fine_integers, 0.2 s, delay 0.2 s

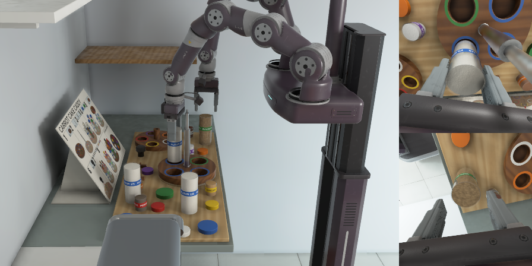R 345 -290 168, 0 0 -100, 100 -7 0, 68. L 468 -51 150, 0 0 -100, 28 96 0, 54. Base. Camera 436 1548 798, -3 -93 -37, -100 3 1
34498,-28983,16846,22970,21351,19,6771,46843,-5114,14958,4357,31064,10,5390,0,0,0

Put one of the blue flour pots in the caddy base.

34475,-28994,16846,22971,21349,20,6771,46866,-5049,12874,4359,31075,24,4360,-7,-5,-1
